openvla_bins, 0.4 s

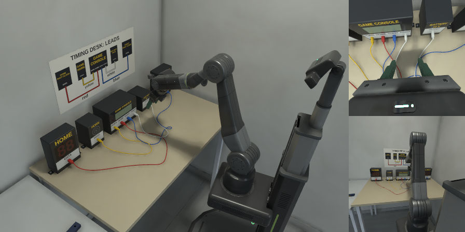R -126 -69 1693, -40 56 73, 56 -48 68, 60. Base. Camera 1131, 4 -80 -60

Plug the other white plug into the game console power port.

done
